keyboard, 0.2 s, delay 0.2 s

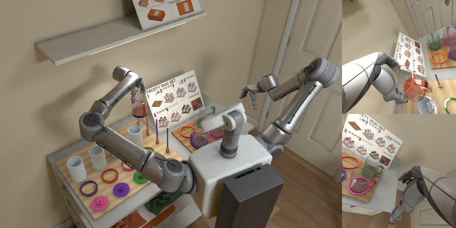R 470 1050 1361, 0 100 0, -42 0 91, 104, tips 9 -10 133, 25 112 135, 7 113 135, -11 113 131. L -178 971 1306, 0 100 1, -41 1 -91, 83, tips 11 -3 134, 26 -103 137, 7 -102 135, -11 -46 60. Base. Camera 1320, 0 64 76, 100 -1 0

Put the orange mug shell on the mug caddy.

L> d29 r1 w6 e8 x15
